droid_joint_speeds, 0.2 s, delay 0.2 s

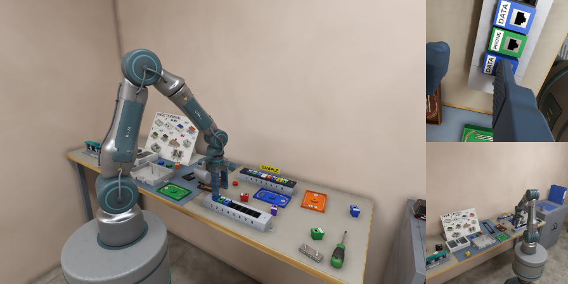R joints 40 12 130 0 38 -113, 324 -251 69, 0 -1 -100, -95 30 0, 52. Torso joints 119. Base. Camera -509 -547 597, 89 33 -32, 35 -94 0

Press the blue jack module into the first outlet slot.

[0.00, 0.02, 0.01, 0.00, -0.03, 0.00, 0.43, 0.000, 0.000, 0.000, 0.00]
